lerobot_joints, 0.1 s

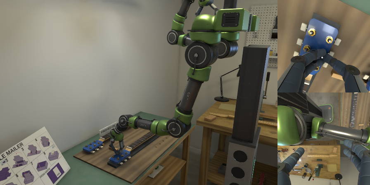R joints 14 93 114 9 104 -9, 222 -274 1747, -17 4 -98, 99 0 -17, 90, tips 0 -54 146, 12 53 147, -12 53 147. L joints -2 8 79 -15 -49 -157, 579 220 929, -1 -1 -100, 96 26 -1, 0, tips 0 7 144, 12 -4 145, -12 -4 145. Torso joints 836. Base. Camera -215 1189 1672, 53 -81 -27, -84 -55 1
{"right_j1.pos": 14.2, "right_j2.pos": 92.7, "right_j3.pos": 114.1, "right_j4.pos": 9.3, "right_j5.pos": 103.9, "right_j6.pos": -8.7, "right_grip.pos": 71, "right_thumb_x.pos": 0.0, "right_thumb_y.pos": -54.0, "right_thumb_z.pos": 145.8, "right_index_x.pos": 11.5, "right_index_y.pos": 53.0, "right_index_z.pos": 146.8, "right_middle_x.pos": -11.5, "right_middle_y.pos": 53.0, "right_middle_z.pos": 146.8, "left_j1.pos": -2.4, "left_j2.pos": 8.1, "left_j3.pos": 78.6, "left_j4.pos": -14.5, "left_j5.pos": -49.3, "left_j6.pos": -156.5, "left_grip.pos": 0, "left_thumb_x.pos": 0.0, "left_thumb_y.pos": 7.0, "left_thumb_z.pos": 144.3, "left_index_x.pos": 11.5, "left_index_y.pos": -3.7, "left_index_z.pos": 145.2, "left_middle_x.pos": -11.5, "left_middle_y.pos": -3.9, "left_middle_z.pos": 144.9, "t1.pos": 835.5, "forward.pos": 0.0, "left.pos": 0.0, "turn_left.pos": 0.0}

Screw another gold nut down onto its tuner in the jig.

{"right_j1.pos": 14.3, "right_j2.pos": 92.7, "right_j3.pos": 114.1, "right_j4.pos": 9.4, "right_j5.pos": 103.9, "right_j6.pos": -8.7, "right_grip.pos": 71, "right_thumb_x.pos": 0.0, "right_thumb_y.pos": -54.3, "right_thumb_z.pos": 145.8, "right_index_x.pos": 11.5, "right_index_y.pos": 52.6, "right_index_z.pos": 146.8, "right_middle_x.pos": -11.5, "right_middle_y.pos": 52.6, "right_middle_z.pos": 146.8, "left_j1.pos": -2.1, "left_j2.pos": 7.5, "left_j3.pos": 79.1, "left_j4.pos": -12.8, "left_j5.pos": -48.0, "left_j6.pos": -159.9, "left_grip.pos": 5, "left_thumb_x.pos": 0.0, "left_thumb_y.pos": 14.0, "left_thumb_z.pos": 145.3, "left_index_x.pos": 11.5, "left_index_y.pos": -12.7, "left_index_z.pos": 146.2, "left_middle_x.pos": -11.5, "left_middle_y.pos": -12.9, "left_middle_z.pos": 145.9, "t1.pos": 835.4, "forward.pos": -0.1, "left.pos": 0.0, "turn_left.pos": 0.0}
